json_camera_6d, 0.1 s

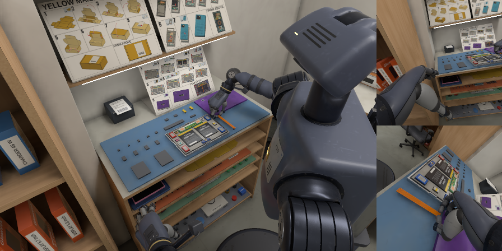R 153 -45 1269, 6 74 67, -82 42 -39, 1, tips 18 34 107, 19 57 108, 7 44 66, -10 40 59, -21 40 53. L -69 276 710, 19 27 94, 72 61 -32, 96, tips 15 12 123, 21 -106 124, 4 -106 125, -13 -107 122, -28 -104 102. Camera 817, -4 -75 -66
{"right": {"position": [0.153, -0.045, 1.269], "rotation": [0.568, 0.525, -0.634, -0.821, 0.416, -0.392], "gripper": 0.001, "thumb": [0.018, 0.034, 0.107], "index": [0.019, 0.057, 0.108], "middle": [0.007, 0.044, 0.066], "ring": [-0.010, 0.040, 0.059], "little": [-0.021, 0.040, 0.053]}, "left": {"position": [-0.069, 0.276, 0.710], "rotation": [0.664, -0.744, 0.077, 0.723, 0.611, -0.322], "gripper": 0.096, "thumb": [0.015, 0.012, 0.123], "index": [0.021, -0.106, 0.124], "middle": [0.004, -0.106, 0.125], "ring": [-0.013, -0.107, 0.122], "little": [-0.028, -0.104, 0.102]}}

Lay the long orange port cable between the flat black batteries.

{"right": {"position": [0.152, -0.055, 1.260], "rotation": [0.568, 0.525, -0.633, -0.821, 0.415, -0.392], "gripper": 0.000, "thumb": [0.019, 0.039, 0.104], "index": [0.020, 0.052, 0.106], "middle": [0.007, 0.044, 0.063], "ring": [-0.010, 0.041, 0.058], "little": [-0.021, 0.040, 0.052]}, "left": {"position": [-0.069, 0.276, 0.710], "rotation": [0.663, -0.745, 0.078, 0.724, 0.611, -0.321], "gripper": 0.096, "thumb": [0.015, 0.012, 0.123], "index": [0.021, -0.106, 0.124], "middle": [0.004, -0.106, 0.125], "ring": [-0.013, -0.107, 0.122], "little": [-0.028, -0.104, 0.102]}}
